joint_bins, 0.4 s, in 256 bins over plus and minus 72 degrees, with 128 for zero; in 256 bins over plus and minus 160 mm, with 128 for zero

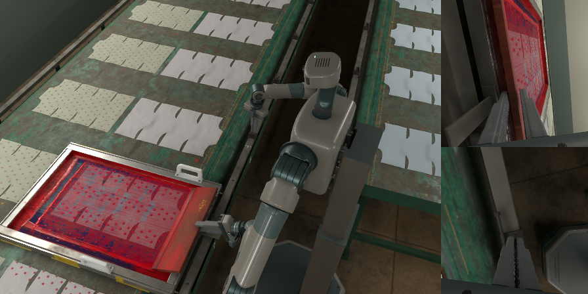R joints 14 57 -28 110 -124 90 136, 458 -439 49, 0 0 -100, -97 24 0, 3. L joints 4 49 -77 125 -57 -81 10, 415 260 59, 93 12 -35, 34 4 94, 20. Torso joints 841. Base. Camera -139 1219 1630, 31 -64 -70, -89 -45 2

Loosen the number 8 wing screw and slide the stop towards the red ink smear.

128 128 128 128 128 128 128 1 126 128 128 130 126 127 127 41 128 128 128 128
